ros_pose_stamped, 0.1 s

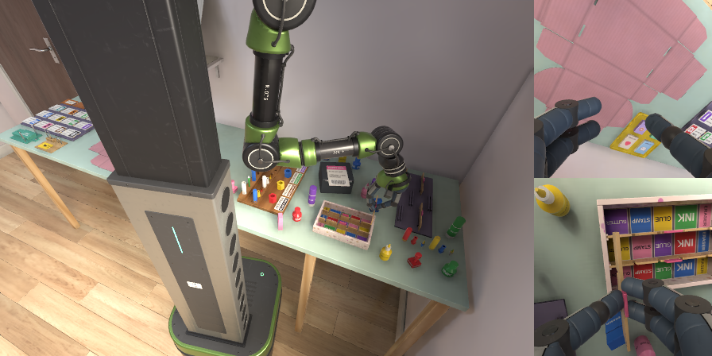R 119 -536 113, -3 17 -99, 21 96 16, 0, tips 0 -6 144, 12 7 146, -12 7 146. L 378 429 280, 17 23 -96, -28 94 17, 39, tips 0 29 145, 12 -27 146, -12 -27 146. Base. Camera -550 -319 792, 72 16 -67, 20 -98 -1
right_pose: {position: {x: 0.1194, y: -0.5363, z: 0.1135}, orientation: {x: -0.104, y: -0.991, z: -0.082, w: 0.022}}
right_gripper: {position: 0.0000}
right_thumb: {thumb_x: 0.0000, thumb_y: -0.0059, thumb_z: 0.1441}
right_index: {index_x: 0.0115, index_y: 0.0072, index_z: 0.1462}
right_middle: {middle_x: -0.0115, middle_y: 0.0073, middle_z: 0.1460}
left_pose: {position: {x: 0.3778, y: 0.4286, z: 0.2797}, orientation: {x: -0.133, y: 0.981, z: 0.101, w: 0.101}}
left_gripper: {position: 0.0391}
left_thumb: {thumb_x: 0.0000, thumb_y: 0.0287, thumb_z: 0.1452}
left_index: {index_x: 0.0115, index_y: -0.0274, index_z: 0.1461}
left_middle: {middle_x: -0.0115, middle_y: -0.0274, middle_z: 0.1461}
base: {forward: 0.0000, left: 0.0000, turn_left: 0.000}

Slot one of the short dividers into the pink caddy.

right_pose: {position: {x: 0.0942, y: -0.5006, z: 0.0854}, orientation: {x: -0.113, y: -0.989, z: -0.095, w: 0.031}}
right_thumb: {thumb_x: 0.0000, thumb_y: 0.0226, thumb_z: 0.1246}
right_index: {index_x: 0.0115, index_y: -0.0187, index_z: 0.1312}
right_middle: {middle_x: -0.0115, middle_y: -0.0175, middle_z: 0.1317}
left_pose: {position: {x: 0.3779, y: 0.4288, z: 0.2796}, orientation: {x: -0.133, y: 0.981, z: 0.102, w: 0.101}}
left_gripper: {position: 0.0392}
left_thumb: {thumb_x: 0.0000, thumb_y: 0.0290, thumb_z: 0.1453}
left_index: {index_x: 0.0115, index_y: -0.0278, index_z: 0.1462}
left_middle: {middle_x: -0.0115, middle_y: -0.0278, middle_z: 0.1462}
